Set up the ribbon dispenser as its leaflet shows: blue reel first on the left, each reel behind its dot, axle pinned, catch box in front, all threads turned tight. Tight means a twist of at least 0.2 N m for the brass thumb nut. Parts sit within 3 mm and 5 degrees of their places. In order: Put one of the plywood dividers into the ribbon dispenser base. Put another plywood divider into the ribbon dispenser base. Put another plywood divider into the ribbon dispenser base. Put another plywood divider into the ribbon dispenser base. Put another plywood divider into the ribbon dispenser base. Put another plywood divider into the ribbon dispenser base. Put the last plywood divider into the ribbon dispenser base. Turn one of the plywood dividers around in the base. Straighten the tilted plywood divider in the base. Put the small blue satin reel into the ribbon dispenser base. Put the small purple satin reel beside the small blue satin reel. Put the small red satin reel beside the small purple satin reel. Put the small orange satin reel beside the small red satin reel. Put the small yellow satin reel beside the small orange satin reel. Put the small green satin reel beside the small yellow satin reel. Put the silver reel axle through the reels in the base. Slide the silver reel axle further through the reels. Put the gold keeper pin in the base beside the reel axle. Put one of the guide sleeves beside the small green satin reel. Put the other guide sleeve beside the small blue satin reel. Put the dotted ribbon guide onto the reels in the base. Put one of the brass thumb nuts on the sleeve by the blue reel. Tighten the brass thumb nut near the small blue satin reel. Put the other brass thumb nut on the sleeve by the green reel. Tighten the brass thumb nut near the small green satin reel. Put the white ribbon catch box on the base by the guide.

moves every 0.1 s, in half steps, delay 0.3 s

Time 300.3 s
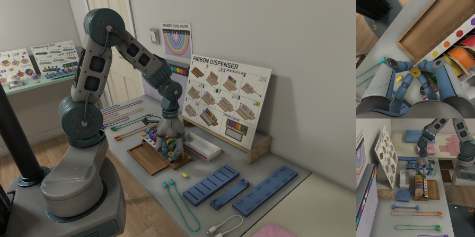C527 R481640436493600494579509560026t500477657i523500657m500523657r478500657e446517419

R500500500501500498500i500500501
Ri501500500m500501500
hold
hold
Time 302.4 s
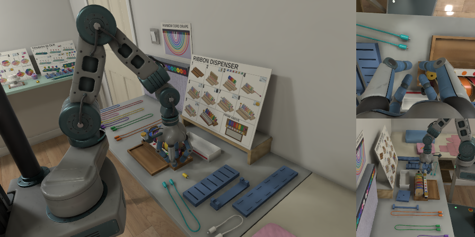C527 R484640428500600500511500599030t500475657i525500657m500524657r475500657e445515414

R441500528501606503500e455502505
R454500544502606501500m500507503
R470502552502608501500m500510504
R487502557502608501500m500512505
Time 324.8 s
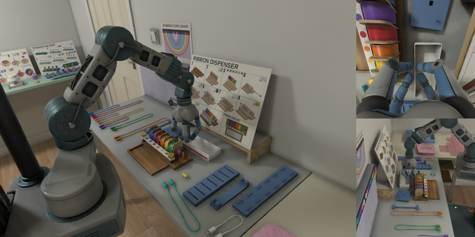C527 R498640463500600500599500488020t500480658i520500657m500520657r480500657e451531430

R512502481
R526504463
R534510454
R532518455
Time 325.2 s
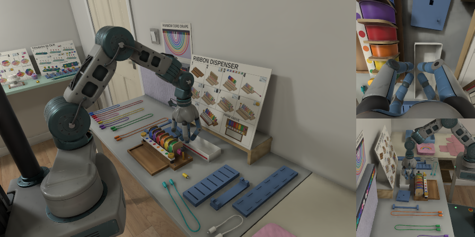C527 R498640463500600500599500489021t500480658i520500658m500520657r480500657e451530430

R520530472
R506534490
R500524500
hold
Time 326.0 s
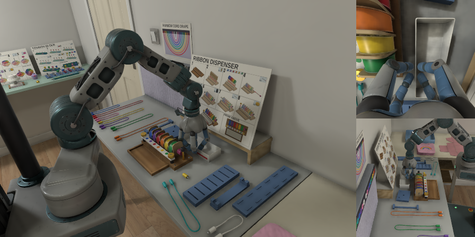C527 R505647453500600500599500489021t500480658i520500658m500520657r480500657e458533428

Rt500506500i495500500m500495500r504500500
Rt500506500i495500500m500495500r504500500
Rt500501500i497500500m500495500r504500500
Ri500500499m500500499r505500500
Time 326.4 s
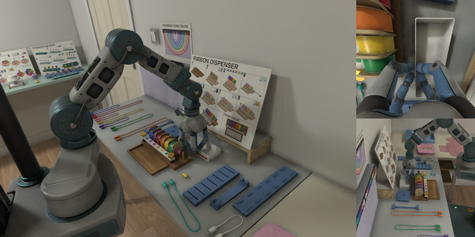C527 R505647453500600500599500489010t500486658i515500658m500515657r484500657e458533428

Rt500506497i494500497m500494497r504500498
Rt500511495i487500493m500488493r510500494
Rt500515493i480500489m500481490r516500490
Ri480500489m500481489r517500490
Rt500513493
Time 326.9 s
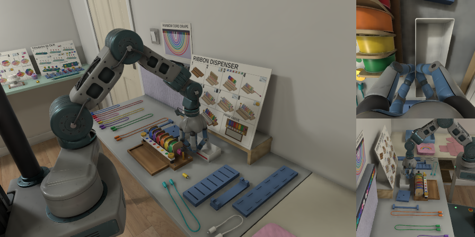C527 R505647453500600500599500489006t500488658i513500658m500513658r487500657e458533428

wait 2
R508480501
R514460502
R516436502
R506420500e469476485
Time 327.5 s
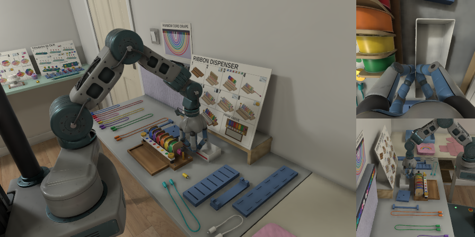C527 R505647453500600500599500489004t500489658i512500657m500512657r488500657e457532427

R478408495e445462477
R442410489501502498500
R405440484500502496500
R377474477500502494500
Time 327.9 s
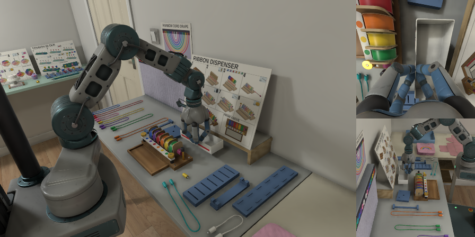C527 R507632453500600500599500489004t500489658i512500657m500512657r488500657e451526424

R364492474500502494500
R364494474502502494500
R365494476502502494500
R365498476502502496500
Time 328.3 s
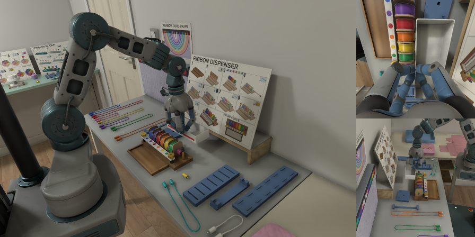C527 R486622450504600502599496487004t500489658i512500657m500512657r488500657e428516416

R500500500500500500500
hold
hold
hold
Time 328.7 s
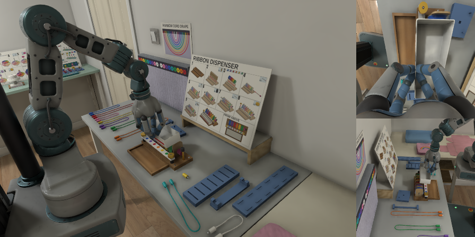C527 R459621445508600504599492487004t500489658i512500657m500512657r488500657e412512408

hold
R502502501
R487504495496502505500m501483490
R465506490494502510500
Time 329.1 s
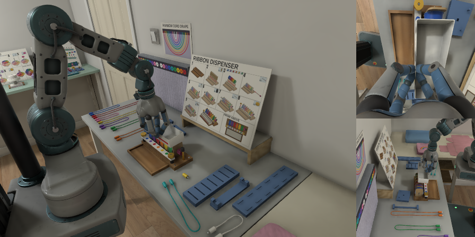C527 R467621446508600503599493486004t500489658i512500657m500512657r488500657e416513410

R455512488491502516500
R453518489491502516500
R451522488
R452528491
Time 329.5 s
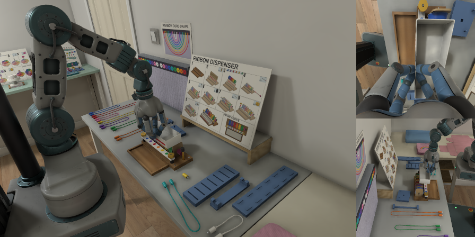C527 R463622445503600500599497486004t500489658i512500657m500512657r488500657e416513411

R457534493501500498500
R465540496502500494500
R477546499504500491500
R485548500507500488500
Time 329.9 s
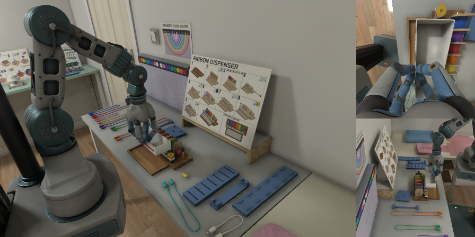C527 R453627443497600497599502485004t500489658i512500657m500512657r488500657e414513411

R493544501509498484500i482500489m501483490
R500500500500500500500m501483490
Rm501483490
Rm501483490
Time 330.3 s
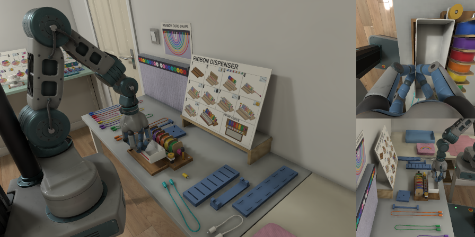C527 R449637443504600500599496485004t500489658i512500657m500512657r488500657e414515413

Rm501483490
Rm501483490
Rm501483490
R503498499m502483490
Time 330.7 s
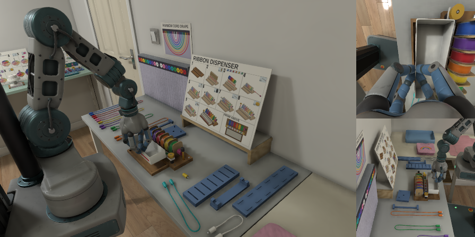C527 R449636443503600499599497485004t500489658i512500657m500512657r488500657e414514413

R506498502m502483490 B497500500
R511500505m502483490 B494500500
R515500506m502483491 B492500500
R520500508m502483491 B490500500
R524500510m502483491 B488500499
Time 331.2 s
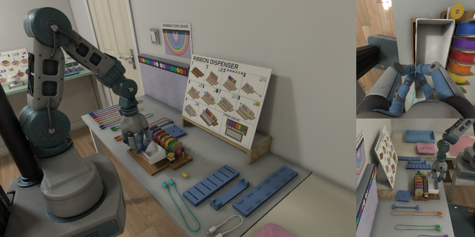C527 R449636443503600499599497485004t500489658i512500657m500512657r488500657e414514413

R526498511m502483490 B487500499
R528498512m502483490 B486500499
R530500512m502483490r516499490 B485500500
R527500513m502483490 B485500500
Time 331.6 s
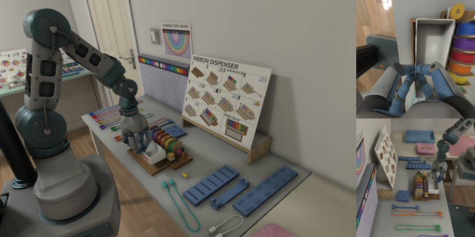C527 R449636443503600499599497485004t500489658i512500657m500512657r488500657e412515413

R525500513m502483490 B486500500
R525500513i482499490m502483490 B487500499
R522500509i482499490m502483490 B488500500
R518500508i482499490m502483490r516499490 B490500500
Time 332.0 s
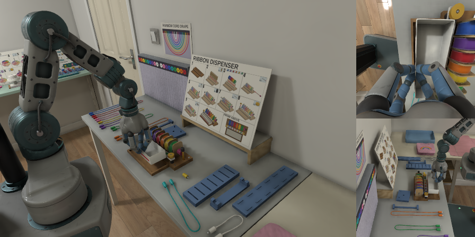C527 R449636443503600499599497485004t500489658i512500657m500512657r488500656e411516413

R513500505m502483490r516499490 B493500500
R509500504m502483490r516499490 B496500500
Rm502483490r516499490
Rm502483490r516499490
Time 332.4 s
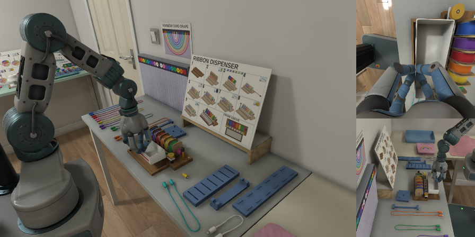C527 R449636443503600499599497485004t500489658i512500657m500512657r488500656e410517412

Ri482499489m502483490r516499490
Ri482499489m502483490r516499490
Ri482499489m502483490r516499490
Rt501512493i482499490m502483490r516499491
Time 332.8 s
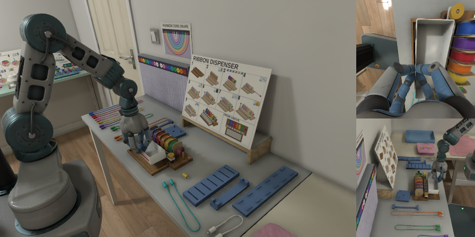C527 R449636443503600499599497485004t500489658i512500657m500512657r488500656e410517412

Rt501512493i482499490m502483490r516499491
Rt501512493i482499490m502483490r516499491
Rt501512493i482499489m502483490r516499490
Rt501512493i482499489m502483490r516499490
Rt501512493i482499489m503483490r516499490
R500504500501500498500t501512493m503483490r516499490
R498512499502500494500t501512494i482499490m503483491r516499491
R494520498506500492500t501512494i482499490m503483491r516499491
R495522496506500490500t501512494i482499490m503483491r516499491
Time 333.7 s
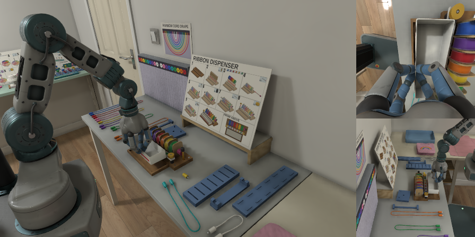C527 R449636443503600499599497485004t500489657i512500657m500512657r488500656e410517412

R494516498506500492500t501513493i482499489m503483490r516499490
R496508498502500494500t501513493i482499489m503483490r516499490
Ri482499490m503483490r516499491
Rt501512493i482499490m503483490r516499491
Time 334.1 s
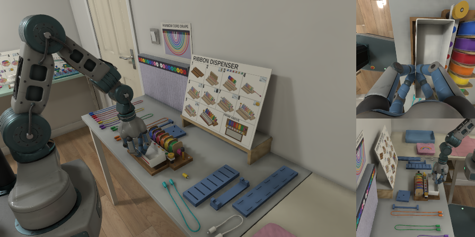C527 R448640443510599503598491484004t500489657i512500657m500512657r488500656e409518412

Ri482499490m503483490r516499491
Rt501512493i482499489m503483490r516499490
Rt501512494i482499490m503483490r516499491
Rt501512494i482499490m503483490r516499491
Rt501512494i482499490m503483490r516499491
Rt501512493i481499489m503483490r516499491
Rt501512493i481499489m503483490r516499491
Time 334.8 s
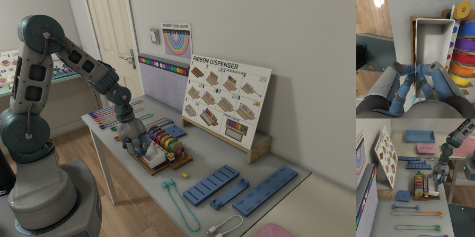C527 R448640443511599503598490485004t500489657i512500657m500512657r488500656e408518412

Rt501512493i481499489m503483490r516499491
R500506500503498499500t501512494i482499490m503483490r516499491
R500512500503496497500t501512494i482499490m503483490r516499491
R501516498504496495500t501512494i482499489m503483490r516499491
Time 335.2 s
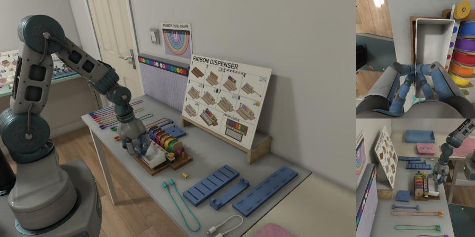C527 R448640443511599503598490485004t500489657i512500657m500512657r488500656e408518412

R500514500504496495500t501512494i481499489m503483490r516499491
R495508502t501512494i481499489m503483490r516499491
R490504502500498500500t501512493i481499489m503483490r516499491
R495506502498500506500t501512493i481499489m503483490r516499491
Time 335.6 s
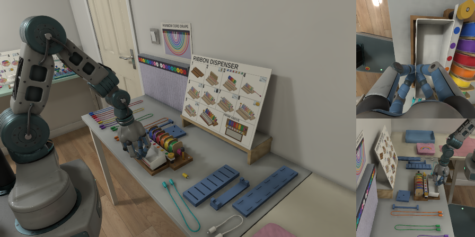C527 R448643443513599506598488487004t500489658i512500657m500512657r488500656e409519413

R502508501498500510500t501512493i482499489m503483490r516499491
R506508500497500512500t501512494i482499490m503483490r515499491
R506508500499500513500t501512494i482499490m503483490r515499491
R504506502499500508500t501512494i482499490m503483490r515499491
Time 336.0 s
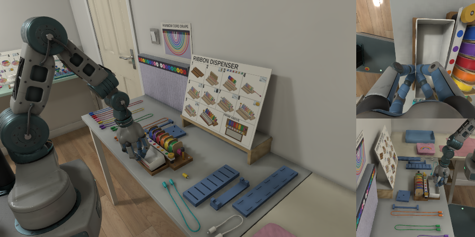C527 R447645443510599506599491488004t500489657i512500657m500512657r488500656e411519414

R503502499500500504500t501512494i481499489m503483490r515499491
Rt501512493i481499489m503483490r515499491
Rt501512493i481499489m503483490r515499491
Rt501512493i482499489m503483490r515499491
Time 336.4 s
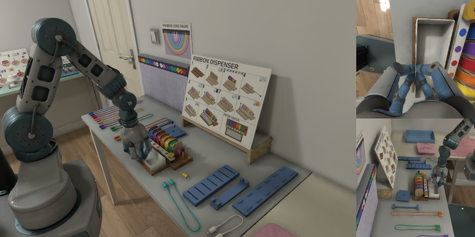C527 R448646443504600505599497488004t500489658i512500657m500512657r488500656e415520415

Rt501512494i482498490m503483490r515498491
Rt501512494i482498489m503483490r515498491
Rt501512494i482498489m503483490r515498491
Rt501512494i481498489m503483490r515498491
Rt500507497i489499495m502490495r509499496
Rt500501500i499500500m500499500r501500500
Rt500498500i502500500m500502500r498500500
R500502500t500496499i504500499m500504499r496500499
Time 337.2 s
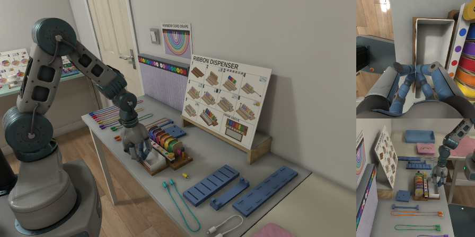C527 R448646443503600505599497488004t500489658i512500657m500512657r488500656e415520415

Rt500492499i507500499m500507499r493500499
Rt500492499i507500499m500507499r491500500
Ri505500500m500505500r494500501
Rt500499500i501500500m500502500r499500501
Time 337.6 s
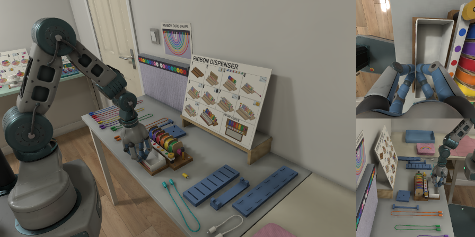C527 R448646443503600505599497488010t500486657i515500658m500515657r485500656e415520415

R500488500m500500501
R500468500
R511452494498500499500t500488500i512500500m500512500r488500500
R534448481t500480500i520500500m500519500r480500500
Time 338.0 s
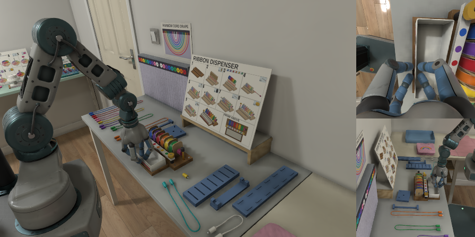C527 R448646443503600505599497488022t500479657i520500657m500520657r479500657e414520415

R558454470499500502500i518500500m500518500r482500500
R577464460t500490500
R586472455497500503500
R588474454
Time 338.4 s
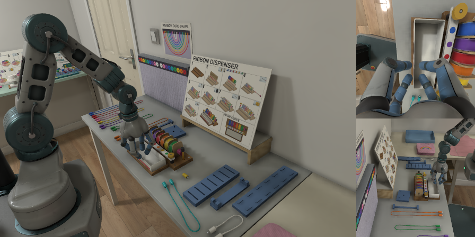C527 R452636441504600504599497488046t500466657i532500657m500532658r468500657e412516410

R586472454
R587472452
R587472452497500501500
R588472454
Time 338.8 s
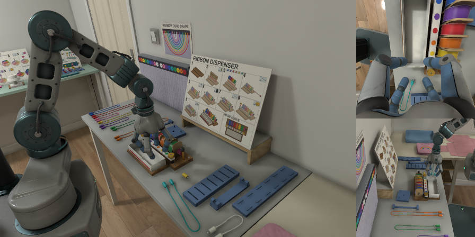C527 R470630432502600503599498488059t500461657i539500657m500539658r461500657e421516407

R588472454497500501500e551514491
R588472454
R586472454497502501500
R588472454
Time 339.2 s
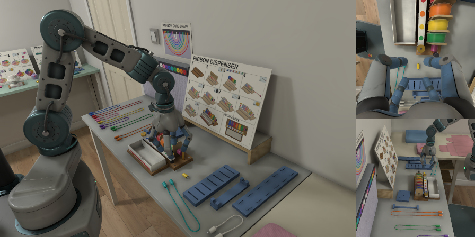C527 R488624422501600502599499488060t500461657i539500657m500539658r461500657e432517405

R586474454
R584474455498500499500
R573482461
R552500474499500502500
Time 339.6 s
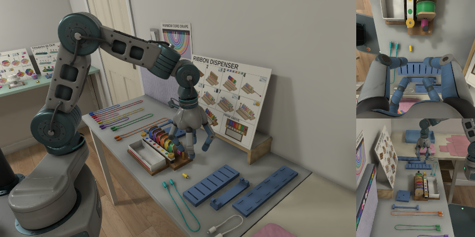C527 R507618412500600501599500487060t500461657i539500657m500539658r461500657e444520402

R528510485
R511508494
hold
hold
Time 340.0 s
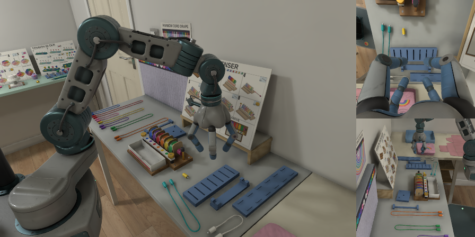C527 R520616405499600500599501488060t500461657i539500657m500539658r461500657e454523400

hold
hold
hold
hold
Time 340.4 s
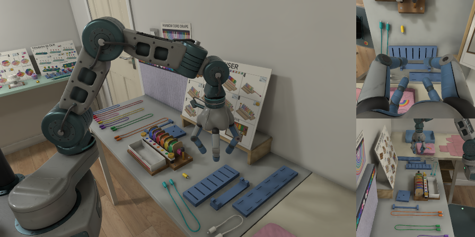C527 R521616405500600500599501488060t500461657i539500657m500539658r461500657e454523400

hold
hold
hold
hold
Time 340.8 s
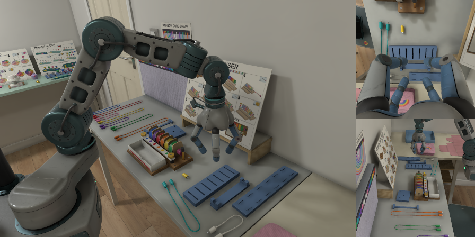C527 R521616405500600500599500487060t500461657i539500657m500539658r461500657e454523400

hold
hold
hold
hold
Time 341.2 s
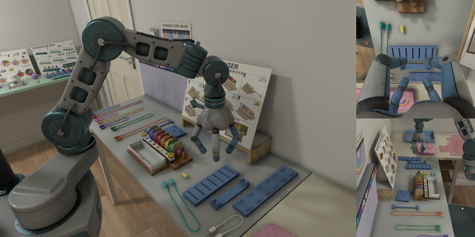C527 R520616405500600500599500487060t500461657i539500657m500539658r461500657e454523400

done
